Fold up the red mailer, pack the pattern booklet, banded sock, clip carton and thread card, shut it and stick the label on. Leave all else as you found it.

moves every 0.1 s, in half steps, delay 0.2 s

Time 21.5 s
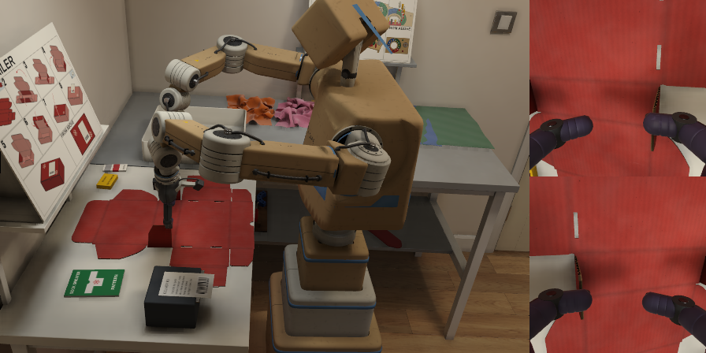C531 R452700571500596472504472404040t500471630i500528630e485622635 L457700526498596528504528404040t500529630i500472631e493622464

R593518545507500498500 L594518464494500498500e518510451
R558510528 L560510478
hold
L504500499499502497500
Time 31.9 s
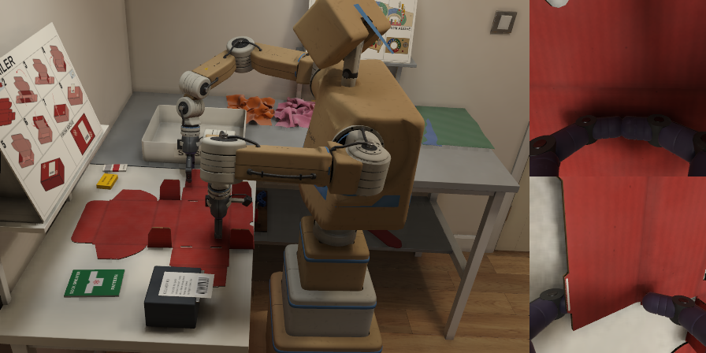C531 R454719601501596471505471405039t500472630i500528630e491631656 L482722541499599515505515401000t500509626i500498628e489630482

R503432472481500500500 Li500498502
R503430459477500499500 Lt500498501i500504498
R503438446482500498500 Lt500492498i500512492
R505446434488500498500 Lt500488495i500517487
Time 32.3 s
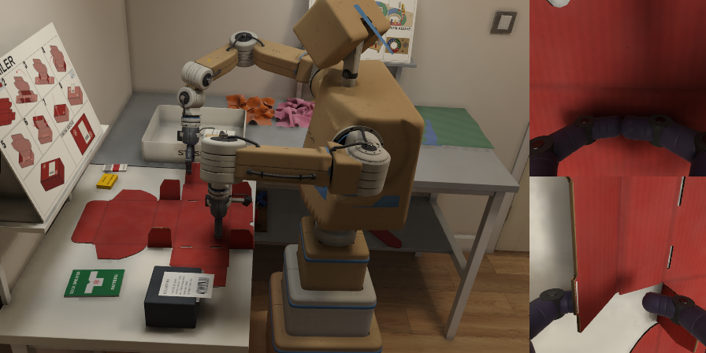C531 R455709597501592462505462408039t500472630i500528630e493627659 L482722541499599515505515401000t500510626i500497628e489630482

R505462426500500500500
R505478420510500501500 Li500516488
R505490420518500502500
R507494422519500500500e473474403 Lt500488496
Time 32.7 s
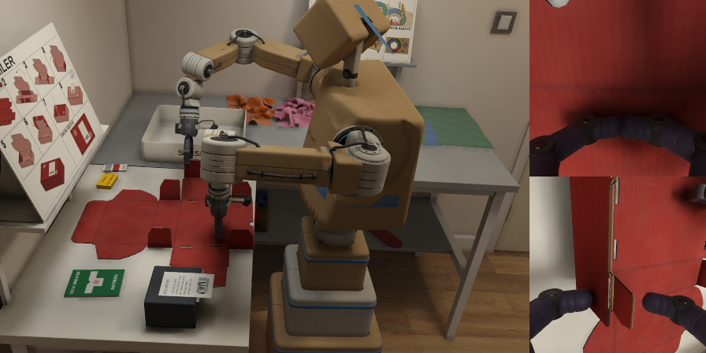C531 R455698585502589454504454411040t500471630i500528630e491624655 L482722541499599515505515401000t500510626i500498627e489630482

R505498428 Li500517489
R505498432500500500500 Li500517488
R505502447493500502500 Lt500489495i500516488
R503506459489500501500 Lt500493498i500511493
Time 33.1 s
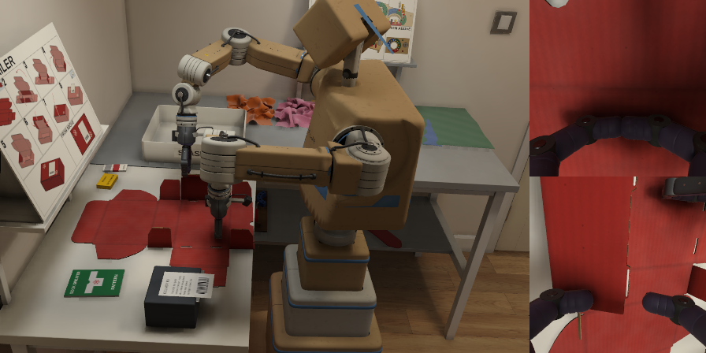C531 R456696569502593465504465407039t500472629i500528630e486619637 L482722541499599515505515401000t500509626i500498628e489630482

R502500473t500499501 Lt500497500i500505497
R502488488 Lt500501502i500499500
R503472492 Lt500503503i500498502
R502458494504500501500 Lt500501503i500500501
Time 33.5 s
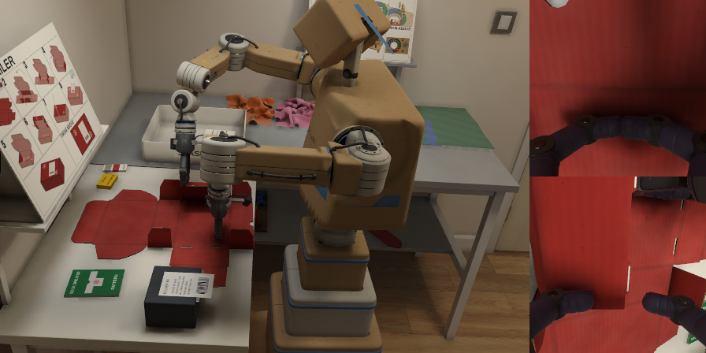C531 R456697559502592460504460408039t500472630i500528630e485621632 L482722541499599515505515401000t500509626i500498628e489630482

R501446503512500502500 Lt500495500i500509495
R502438513516500501500 Lt500490496i500516489
R501440515519500500500 Lt500488495i500518487
R503444511519500500500e518440453
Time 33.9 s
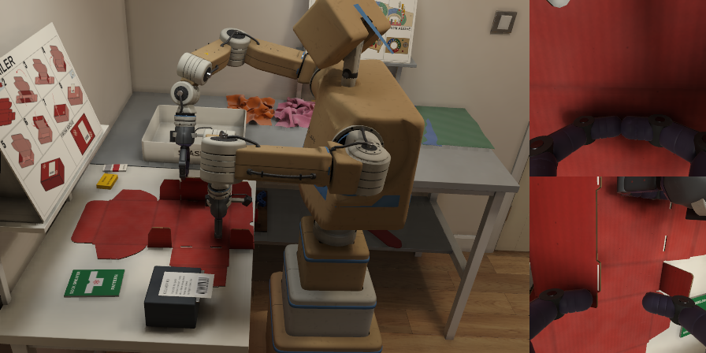C531 R456689559501593463505463407040t500471630i500528630e485616630 L482722541499599515505515401000t500510626i500497628e489630482

R503460505515500501500e516454459 Li500517488
hold
Lt500488495
Li500518488
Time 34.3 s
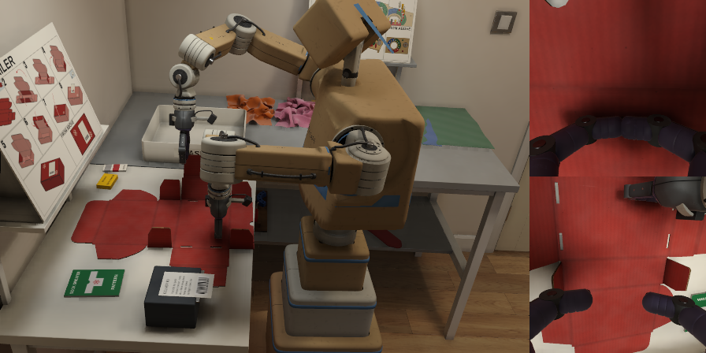C531 R457678561501597475505475403040t500471630i500528630e489604622 L482722541499599515505515401000t500509626i500498627e489630482

hold
R502498501 Lt500489495i500516488
Lt500493498i500511493
R499500502 Lt500497500i500505497
Lt500501502i500499500
Lt500503503i500498502
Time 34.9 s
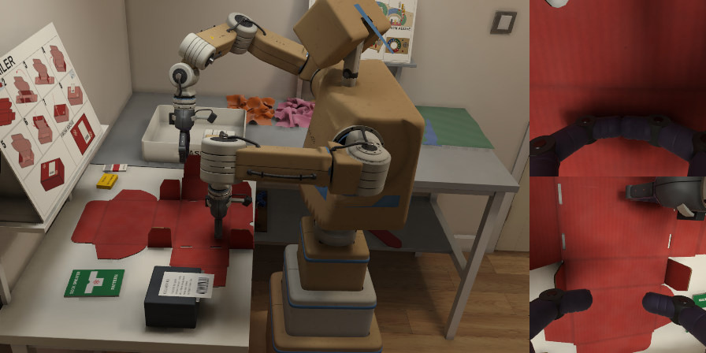C531 R457678561501597476505476403040t500471630i500528630e489605622 L482722541499599515505515401000t500509626i500498628e489630482

Lt500501503i500500501
Lt500495500i500509495
Rt500506500i500495501 L503502503t500494499i500510494
L504464501t500502502i500500498
